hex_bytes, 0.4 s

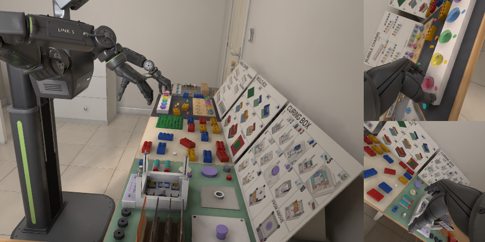R -132 270 849, 0 100 0, 100 0 -2, 81, tips 13 -10 103, 18 89 104, 3 90 105, -11 90 102, -24 88 86. L -63 482 1689, 20 95 22, -88 8 47, 33, tips 13 -7 104, 13 -69 105, 5 -36 62, -8 -34 55, -18 -32 50. Base. Camera 515, 3 36 93, 100 -8 0

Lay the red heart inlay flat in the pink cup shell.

8008008008008008000008008008008008008008008008008008008008008008007EA7F87D47DA8947EEA497FC7E9800800800800800800800800800800800800800800800800
